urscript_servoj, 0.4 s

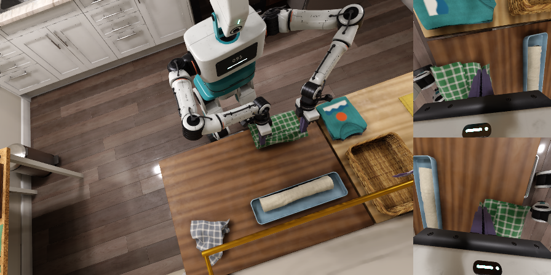R joints 99 16 -106 107 78 -79 15, 452 -36 890, 29 -6 -95, -93 21 -30, 2. L joints 113 40 -125 111 84 -56 -31, 498 171 891, 29 -6 -95, 93 -21 30, 2. Torso joints 345. Base. Camera 713 -320 1976, -36 4 -93, 46 88 -14
servoj([1.7330, 0.2849, -1.8441, 1.8646, 1.3533, -1.3770, 0.2660]) # right
rq_move(250) # right
servoj([1.9729, 0.6929, -2.1752, 1.9415, 1.4660, -0.9820, -0.5327]) # left
rq_move(250) # left
set_torso([0.345])
set_base([0.000, 0.000, 0.0000])

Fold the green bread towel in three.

servoj([1.7419, 0.1953, -1.8737, 2.0289, 1.2424, -1.4525, 0.5304]) # right
rq_move(253) # right
servoj([1.9504, 0.8640, -2.1748, 2.2122, 1.1705, -1.0161, -0.3257]) # left
rq_move(249) # left
set_base([0.000, 0.000, -0.0001])
